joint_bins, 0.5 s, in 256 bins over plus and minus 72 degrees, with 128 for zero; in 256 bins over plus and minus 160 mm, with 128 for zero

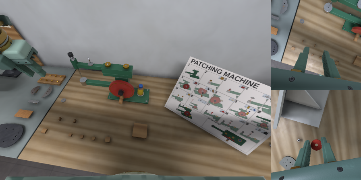R joints 37 82 -32 61 134 -110 -72, 361 -645 193, 4 24 -97, 99 -14 0, 25. L joints 103 73 -84 120 127 -112 83, 423 342 321, 20 -1 -98, 0 -100 1, 31. Torso joints 373. Base. Head 0 52. Camera 129 0 602, 61 0 -79, 0 -100 0

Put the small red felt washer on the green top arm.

178 113 120 131 143 72 185 0 128 128 128 128 128 128 128 73 128 128 128 128 128 128
